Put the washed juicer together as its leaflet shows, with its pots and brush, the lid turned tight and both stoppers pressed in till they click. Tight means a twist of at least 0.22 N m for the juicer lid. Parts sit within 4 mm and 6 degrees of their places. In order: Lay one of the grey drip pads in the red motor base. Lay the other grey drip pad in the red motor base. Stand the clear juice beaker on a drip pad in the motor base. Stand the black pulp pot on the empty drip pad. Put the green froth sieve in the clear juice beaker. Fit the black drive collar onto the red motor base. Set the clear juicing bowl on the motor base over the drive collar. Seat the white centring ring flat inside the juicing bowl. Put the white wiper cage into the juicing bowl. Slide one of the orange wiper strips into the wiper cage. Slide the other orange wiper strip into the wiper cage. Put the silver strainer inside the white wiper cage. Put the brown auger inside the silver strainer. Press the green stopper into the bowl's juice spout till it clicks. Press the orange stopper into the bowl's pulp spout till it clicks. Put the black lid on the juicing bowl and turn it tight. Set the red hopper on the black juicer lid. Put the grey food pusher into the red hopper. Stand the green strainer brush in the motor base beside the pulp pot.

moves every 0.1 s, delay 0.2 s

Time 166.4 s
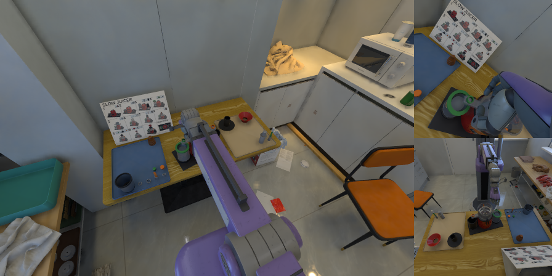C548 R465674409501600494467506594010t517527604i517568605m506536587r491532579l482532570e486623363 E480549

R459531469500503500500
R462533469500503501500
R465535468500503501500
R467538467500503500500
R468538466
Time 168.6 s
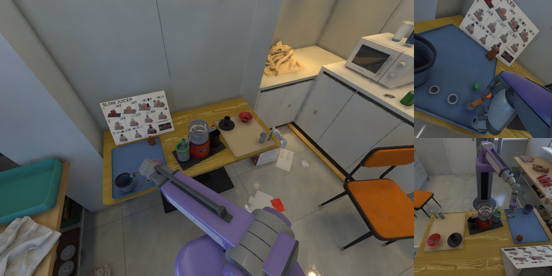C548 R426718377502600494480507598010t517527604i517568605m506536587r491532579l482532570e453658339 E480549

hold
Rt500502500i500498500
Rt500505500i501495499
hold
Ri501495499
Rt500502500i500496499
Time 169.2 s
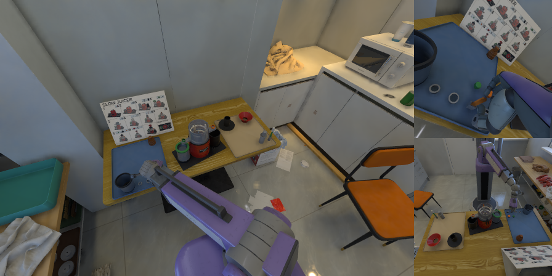C548 R426719377502600494480506598004t517531604i518564605m506536587r491532579l482532570e453658339 E480549

Rt500502500i500496500
Rt500502500i500496500
Rt500503500i501496499
Rt500504500i501495499
Rt500504500i501495499
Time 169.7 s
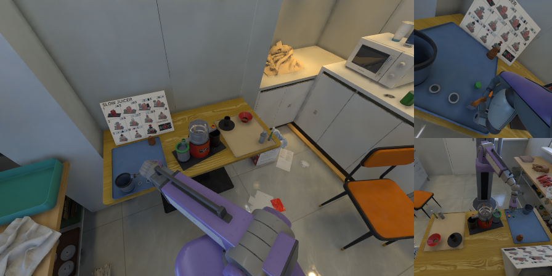C548 R426719377502600494480506598000t517534604i519558604m506536587r491532579l482532570e453658339 E480549

Rt500504500i500496499
Rt500503500
Rt501501498i501497498m500500499
Rt501507494i502492494m500499497r500499496l501500497
Rt502513491i503487490m500498496l501499496
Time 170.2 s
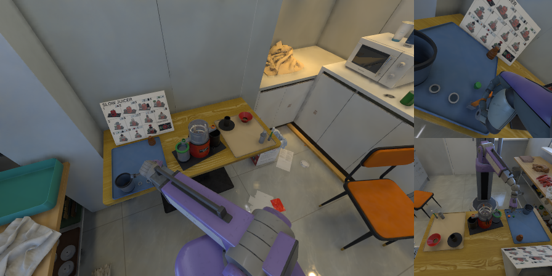C548 R426719377502600494480506598000t517538604i520554603m506536587r491532579l482532570e453658339 E480549

Rt502514491m500498496r500499496
Rt502515491i503487490m500498496r500499496l501499496
Rm500498496r500499496l501500496
Rm500499496r500499496
Rm500499496r500499496l501500496
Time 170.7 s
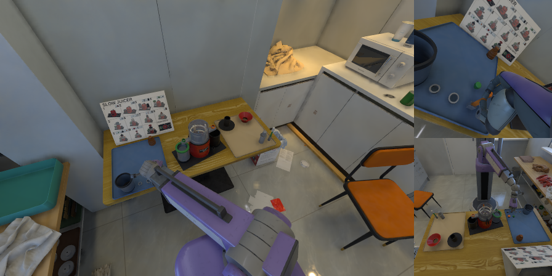C548 R426719377502600494480506598000t518539603i520552602m506533581r492530573l483531564e453658339 E480549

Rm500499496r500499496l501500496
Rm500499496r500499496l501500496
R501493500m500499496r500499496l500500497
R501482500m500500496r500500496
R501469500
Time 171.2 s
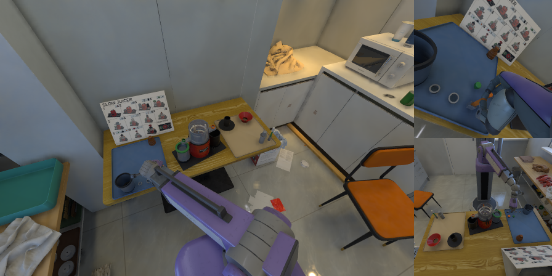C548 R426719377502600494480506598000t518539603i520552602m507532575r492528568l484531558e453658339 E480549

R502459500m500500497r500500497
R506453505
R513451513500499501500
R520453523500498500500
R526456529500497500500
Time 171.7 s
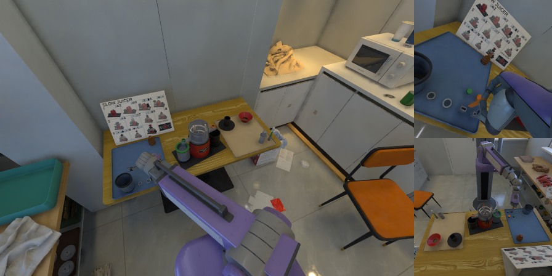C548 R428700379501600494479506598000t517539603i520552602m507532571r492528565l483531557e456642340 E480549

R529459532500497500500
R531461533500497500500
R531462534501496500500
R531463535501496500500
R532464536500497500500
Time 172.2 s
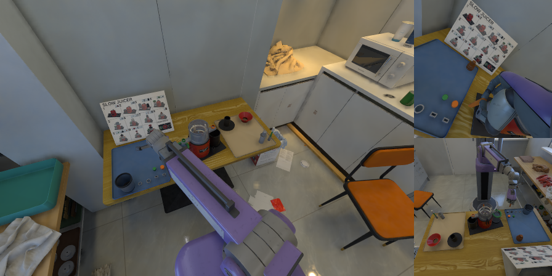C548 R441680394501600494474506596000t518539603i520552602m507532571r492528565l483531557e467626352 E480549

R533466537500497500500
R535469538500496500500
R535471539501496500500
R536474540501496500500
R537477540500496499500
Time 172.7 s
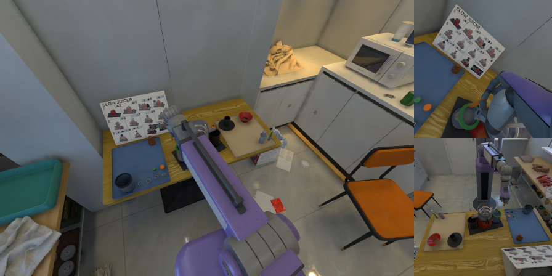C548 R457664412501600494468507594000t517539603i520552602m507532571r492528565l483531557e481613368 E480549

R538480541500496499500
R538482542500496500500
R537486541501496500500
R536491540501496500500
R529499531
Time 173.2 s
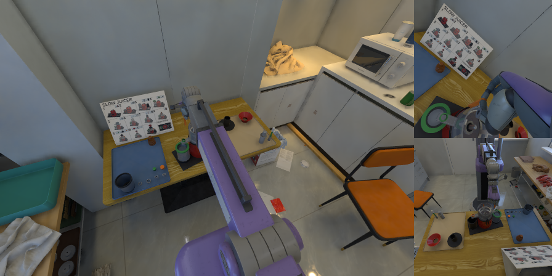C548 R475655432502600494461507592000t517539603i520552602m507532571r492528565l483531557e495606388 E480549

R517508517
R506513505
R501511500500500500500
R501506499
R501502499
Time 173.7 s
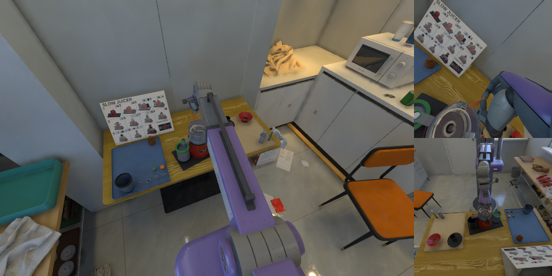C548 R482658441502600494459507591000t518539603i520552602m507532571r492528565l483531557e502608396 E480549

hold
hold
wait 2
R500505500
R500512501499501501500
R500518501
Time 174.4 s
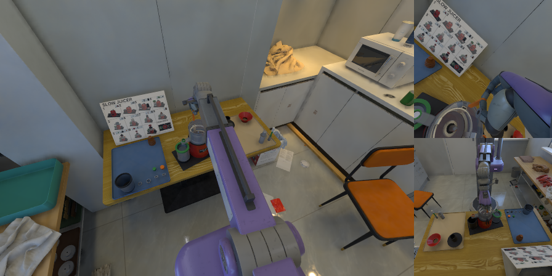C548 R482660441502600494459506591000t518539603i520552602m507532571r492528565l483531557e502609396 E480549

R500519500
R500515499
R501510499
hold
hold
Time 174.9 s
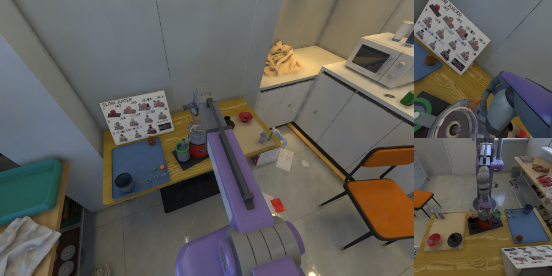C548 R482668441502600493460507591000t518539603i520552602m507532571r492528565l483531557e502616396 E480549

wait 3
R501500499
R501502500501501500500
R500503500
R500505499
R501511499
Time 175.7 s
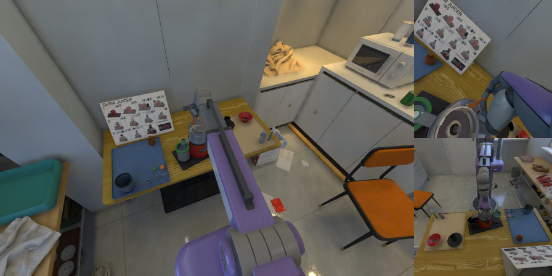C548 R482669441502600494461507592000t518539603i520552602m507532571r492528565l483531557e502617396 E480549

R501517499
R501517500
R501511500t502515489i503487491m500501499r500501498
R501506499
hold
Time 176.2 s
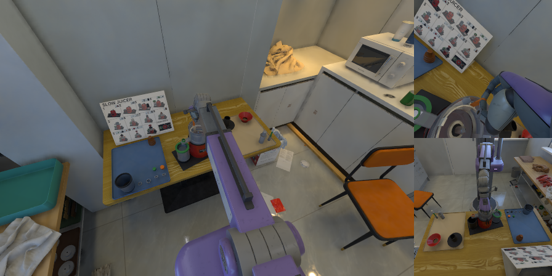C548 R482675441502600494461506592000t517539603i520552602m507532571r492528565l483531557e501623396 E480549

hold
hold
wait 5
Rt501508495i501493496r500500499
Rt501500500i500500499r500500501
Rt500499500i500501500r499500500
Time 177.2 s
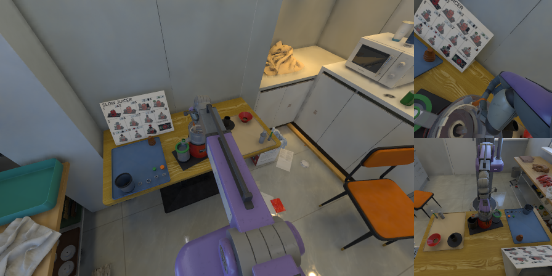C548 R482676441502600494461506592000t517539603i520552602m507533570r492529564l483531557e502623396 E480549

R500499499r500500499
Rt500499500r500500499
Rt500498500i500501500
Rt500494499i499504501m500500501r500500501
Rt499491500i498510502m500501508r500500503l500500502
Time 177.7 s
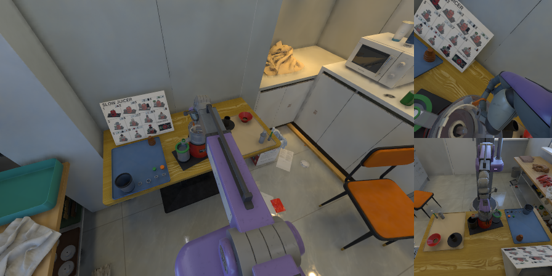C548 R482676441502600494461506592000t518537604i520554603m507533570r492529565l483531557e501623396 E480549

Rt500494500i498510502m500502509r500499506l499500509
Rt500499501i498509502r499502509l499500506
Rt500503500i499502500m500503505r499502507l500501509
Ri500498500m500501503r499502505l500501506
Rt500502500m500501503r500501504l500501506
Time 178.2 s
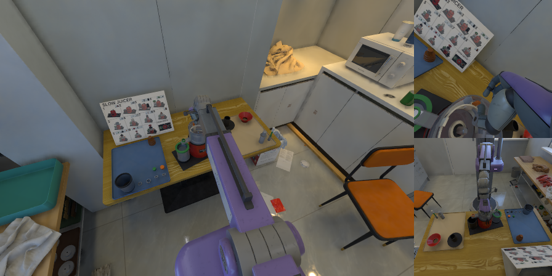C548 R482676441502600494461506592005t517530604i518565605m507535579r492529573l482531564e501623396 E480549

Rm500501503l500501502
Rl500501502
R501497499m499501502
R501487499m499500502
R501478499
R501480499m500500502l500500501
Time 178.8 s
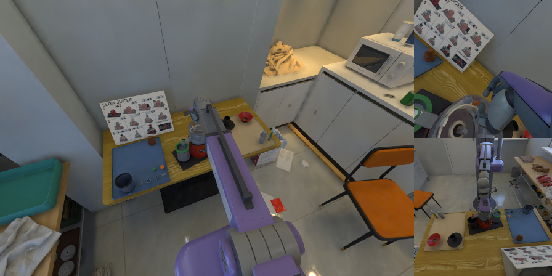C548 R482676441502600494461506592002t517533604i518563605m506536583r492531578l482532570e501622396 E480549

hold
Rm500500502
hold
hold
Rt500499501i500501502m500500501
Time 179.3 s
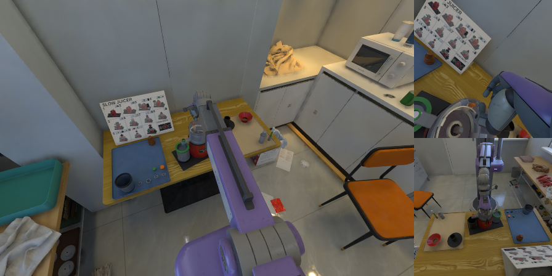C548 R482670441502600494461506592001t517533604i518563605m506536587r492531578l482532570e501618396 E480549

Rt501492508i499510510m499505509
Rt502479515i501524515m498525528
Rt499467516i504534512m498545534
Rt497467510i503528504m500555525
Rt499477503i505514500m502544510
Rt500488500i503507498m502527501
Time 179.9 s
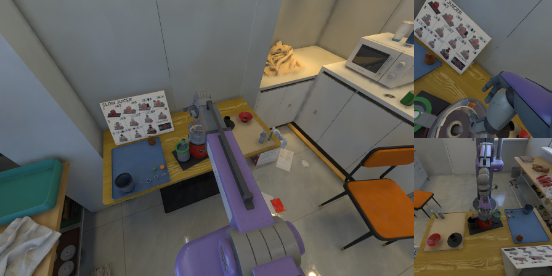C548 R482670441502600494461506592071t517501622i521597621m504578622r492531578l482532570e501618396 E480549

Rt499496499
hold
R496494496
R488486489500498500500
R476485479501496499500
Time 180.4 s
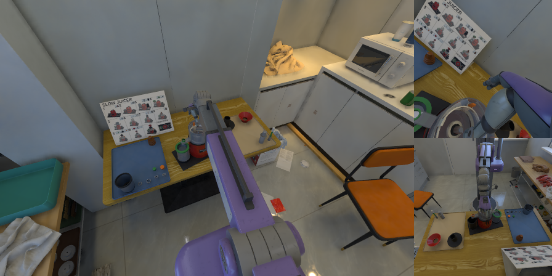C548 R481670441502600494461506592093t516490622i523603619m506605623r492531578l482532570e501618395 E480549

R464492469501493499500
R455501462501492499500
R452505460501491500500
R451506459502491500500
R452507459502491500500
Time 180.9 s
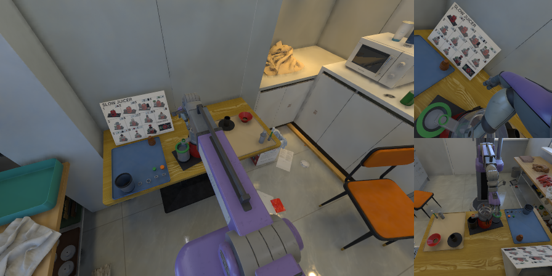C548 R464667427504600496451506587093t515490622i523603619m506605623r492531578l482532570e488616383 E480549

R453508459502492500500
R453510460501492500500
R454512460501492500500
R453515461501491500500
R454516461502491500500
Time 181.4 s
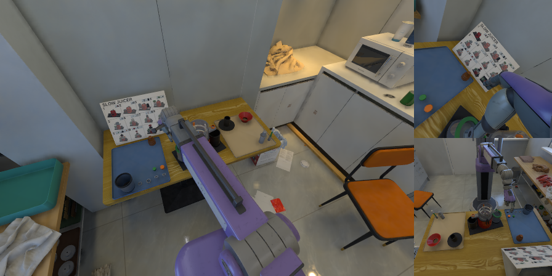C548 R441672408505600500440504580093t515490622i523603619m506605623r492531578l482532570e471620367 E480549

R455519462501492500500
R456521462501492500500
R456523463501492500500
R457524463502492500500
R457525463502492500500
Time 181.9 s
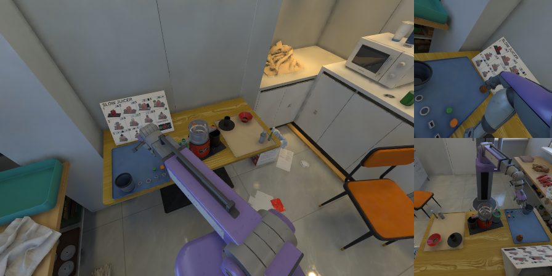C548 R418682389507600503429502571093t515490622i523603619m506605623r492531578l482532570e455628353 E480549

R457526463501492501500
R457527464501492501500
R459527465501493501500
R460526466501493500500
R466523471501494500500
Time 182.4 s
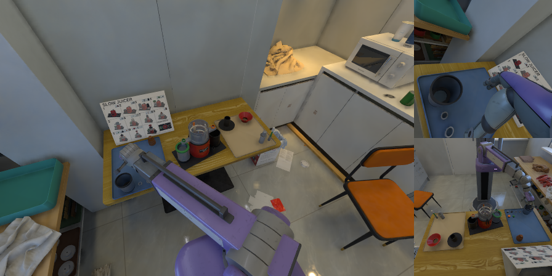C548 R397695372506600507421501561093t515490622i523603619m506605623r492531578l482532570e438640340 E480549

R476519480501495500500
R488514489
R496510495
R500506499
hold
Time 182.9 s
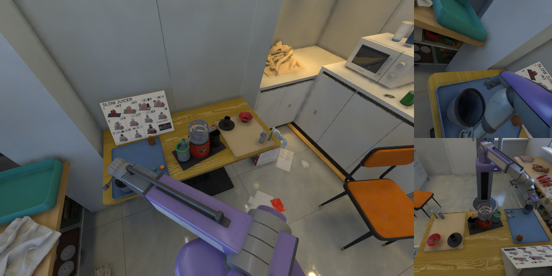C548 R386704363506599509417500556093t515490622i523603619m506605623r492531578l482532570e429648334 E480549

hold
hold
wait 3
R501508501
R501516502499500501500
R502518501
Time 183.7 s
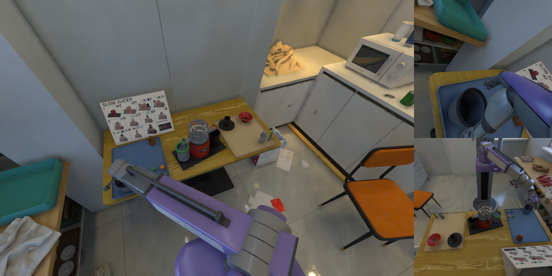C548 R386706363506599509417500556093t515490622i523603619m506605623r492531578l482532570e429649334 E480549

R501512500
R501505500
hold
hold
hold
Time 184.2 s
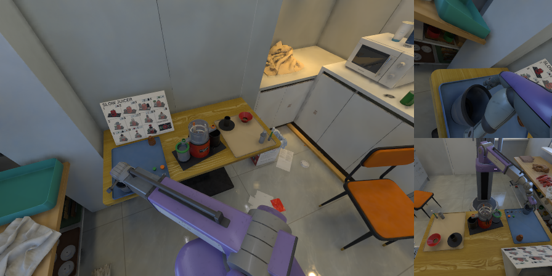C548 R386711364505600508417500556093t515490622i523603619m506605623r492531578l482532570e429654335 E480549

Rt500503501i500499501m500499500
Rt500507501i500496502m500495500
Rt500506500
Ri500496502m500495500
Rt499504500i500495501m500495500
Rt499505500m500495500
Rt500501500i500501500m500495500
Rt500502500i500504499m501500500
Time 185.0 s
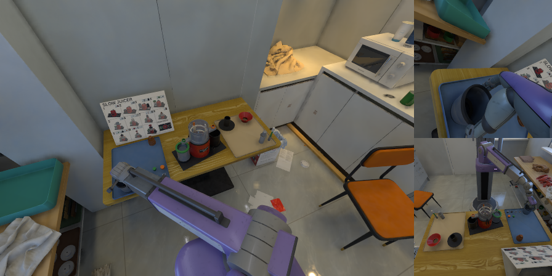C548 R386711364505600508417500556085t515497622i524597621m506597623r492531578l482532570e429654335 E480549

Rt500509501i500499500m500496500r500500498l501500499
Rt500518501i500494502m500491501r500499496l501499496
Rt501523500i500491502m500488500l502499496
Rm500487500r500499496l502499496
Rt501522500i499491502m500486500r500499496l502500496
Rr500499496l501499496
Rr500499496l501499496
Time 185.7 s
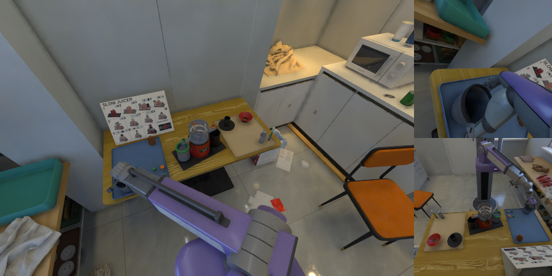C548 R386711364505600508417500556082t515500622i524598621m506597623r492530574l483531565e429654335 E480549

Rr500499496l500499496
Rr500499496
Rr500499496
Rr500499496l500501499
R501500500
hold
Rr500501498l501501499
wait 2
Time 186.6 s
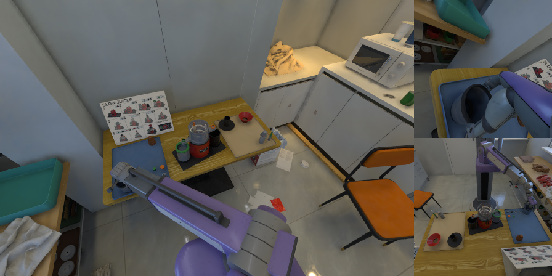C548 R386711364505600508417500556082t515500622i523598621m506596623r492528565l484531557e429654335 E480549

R509486505500502500500r499500497
R517472511500504500500
R527460517500507500500
R532457520500508500500
R537456523501509500500
R538457524501509500500
R537457524500509499500
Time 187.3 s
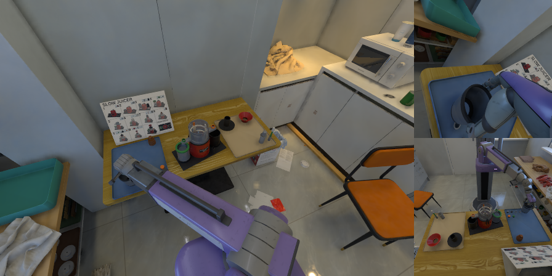C548 R397697370506600507422500563082t515500622i523598621m506596623r492528564l483531556e440640338 E480549

R537457524500509499500
R537457525500509500500
R538458525500510500500
R539459525500510500500
R540461526501510499500
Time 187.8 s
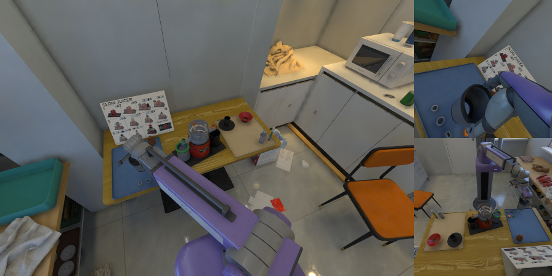C548 R414676382506600506433500574082t515500622i523598621m506596623r492528564l483531556e453623345 E480549

R542463527501510499500
R543466528501511500500
R544468529500511500500
R545471529500511500500
R546475530500512499500
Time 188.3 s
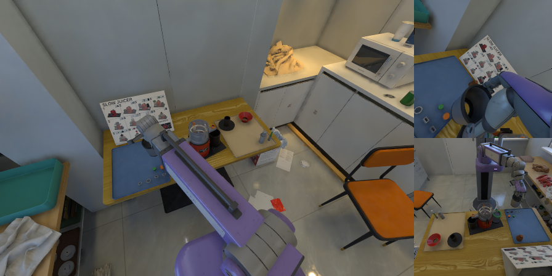C548 R434659395507600505447499585082t515500622i523598621m506596623r492528564l483531556e466609352 E480549

R549479531500512499500
R550483532500512499500
R551487533501513500500
R551491533501513500500
R551494533501513500500
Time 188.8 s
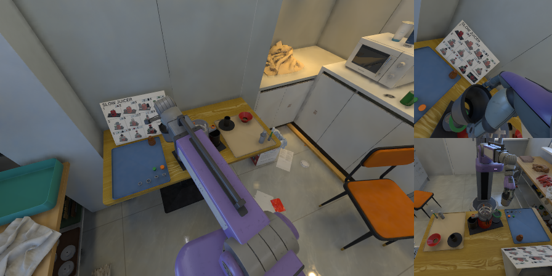C548 R457649409509600503464500593082t515500622i523598621m506596623r492528564l483531556e480602363 E480549

R551495533500513499500
R550496533500513499500
R545503529500511499500
R536513523501509500500
R522523513
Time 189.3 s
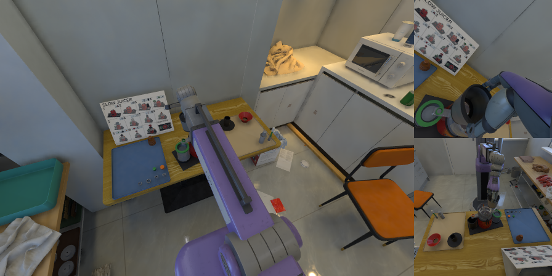C548 R480646425509600501485500599082t515500622i523598621m506596623r492528564l483531556e494600376 E480549

R510527505
R502527500
R500522500
R500516500
R501509499
